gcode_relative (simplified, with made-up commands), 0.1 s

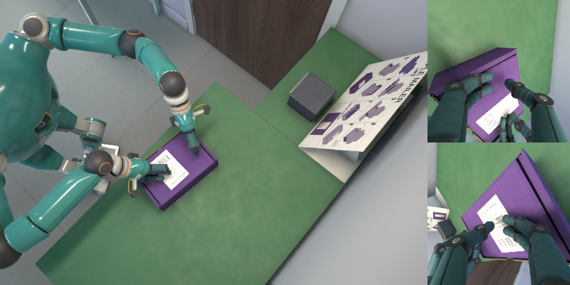R 614 -140 94, 55 19 -81, -77 -27 -58, 13, tips 0 -16 145, 12 14 146, -12 15 146. L 693 -38 95, 30 -48 -82, 43 -70 57, 20, tips 0 19 145, 12 -18 147, -12 -18 147. Base. Camera 864 -358 1159, -10 31 -95, 98 20 -4

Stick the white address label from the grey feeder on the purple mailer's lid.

T1 G91 G1 X0.0 Y0.0 Z0.0 A0.0 B0.0 C0.0 S19.2
T2 G91 G1 X0.0 Y0.0 Z0.0 A0.0 B0.0 C0.0 S32.3
